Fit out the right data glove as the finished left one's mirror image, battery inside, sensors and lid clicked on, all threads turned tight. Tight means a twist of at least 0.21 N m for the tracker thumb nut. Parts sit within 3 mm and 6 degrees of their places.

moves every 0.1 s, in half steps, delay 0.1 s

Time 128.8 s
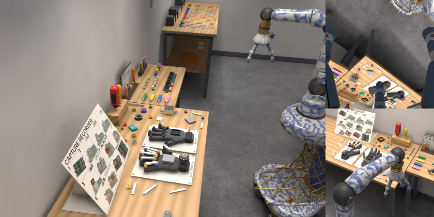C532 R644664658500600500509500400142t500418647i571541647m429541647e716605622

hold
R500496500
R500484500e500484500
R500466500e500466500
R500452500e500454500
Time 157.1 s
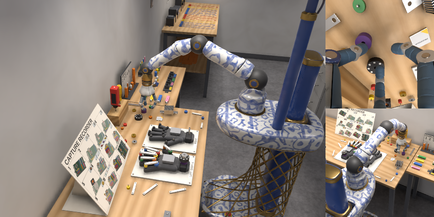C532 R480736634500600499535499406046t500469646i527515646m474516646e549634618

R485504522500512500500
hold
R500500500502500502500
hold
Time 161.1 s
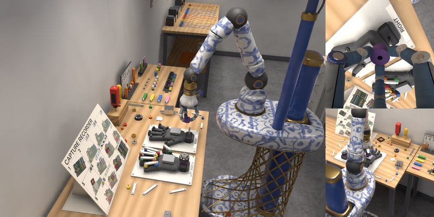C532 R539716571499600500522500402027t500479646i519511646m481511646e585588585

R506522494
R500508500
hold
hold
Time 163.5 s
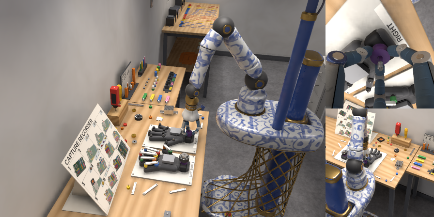C532 R541735568500600500521500402028t500478646i520511646m481511646e570597580

Rt500498500i501501500m498501500
Rt500498500i502501500
Rt500495500i504502500m496502500
hold
R500498500m497502500
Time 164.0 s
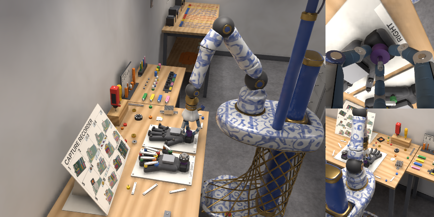C532 R541735568500600500521500402035t500475646i522513646m478512646e570597580

R500494500t500498500m498501500
R500478502
R498456502
R488442510t500494500i505503500m495503500
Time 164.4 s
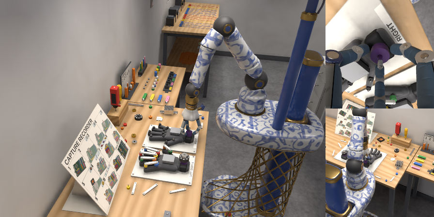C532 R541733568500600500521500402041t500471646i525514646m475514646e572596581

R471440523t500491500i508505500m492505500e536476517
R447460539502498500500i507504500e511494522
R427490554e475516529
R416512562500498500500m498501500e453532535
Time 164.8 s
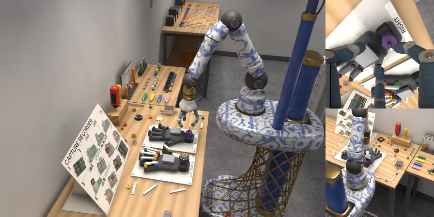C532 R535722573500600501522501402056t500463646i531518647m469518647e578592585

R412520564e445540536
R414522566e447544535
R414524566500498502500
R414524566
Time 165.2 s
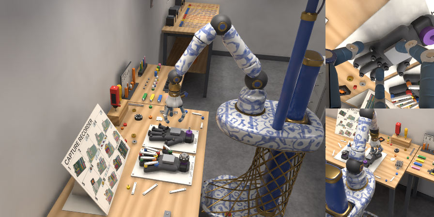C532 R517725586500600500522500403059t500462646i533519647m467519647e568599592

R414524564
R414524564500498502500
R412524564
R412524566
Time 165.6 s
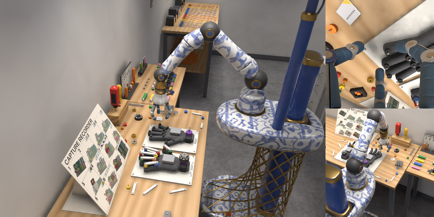C532 R499730599501600500524499403060t500462646i533519647m467519647e558611601

R414522564
R416522562502498502500
R418522560
R429520552500498502500
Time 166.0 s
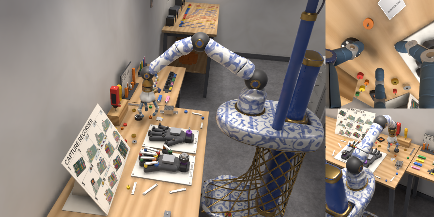C532 R482735613501600499525499403060t500462646i533519647m467519647e549627607

R447514537
R469508521
R486504508
hold
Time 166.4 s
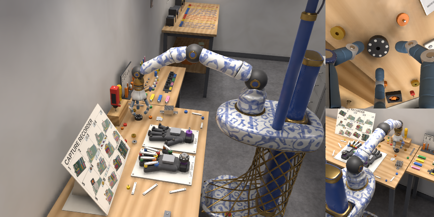C532 R470738621501600499525499403060t500462646i533519647m467519647e543642610

hold
hold
R500514498
R500528498t500502500i498499500m502499500
